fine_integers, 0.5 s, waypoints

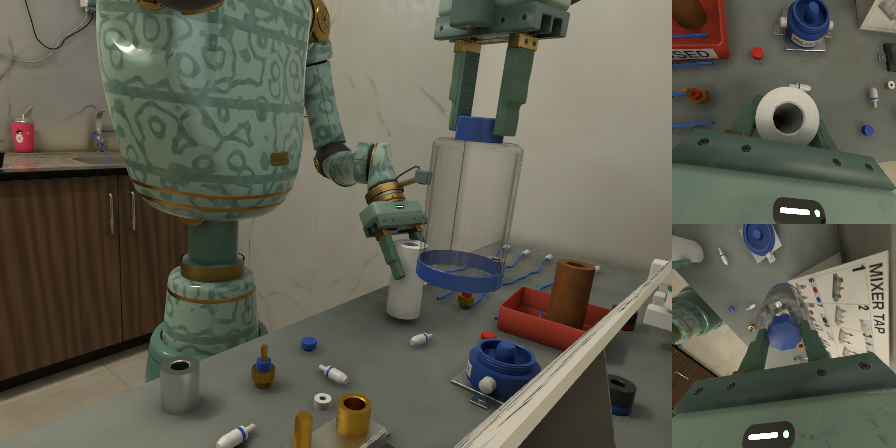R 526 -258 1146, -1 -1 -100, 85 -52 0, 44. L 406 22 895, 55 -31 -78, -49 -87 1, 57. Base. Camera 597 -728 1144, -40 89 -23, 90 43 8
52573,-25752,114613,27395,15332,-133,4404,40558,2226,89507,27173,-7016,9602,5696,0,0,0

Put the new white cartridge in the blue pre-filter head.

52570,-25748,114676,27391,15330,-130,3459,43765,-81,98263,27017,-7311,9533,5257,-5,3,0
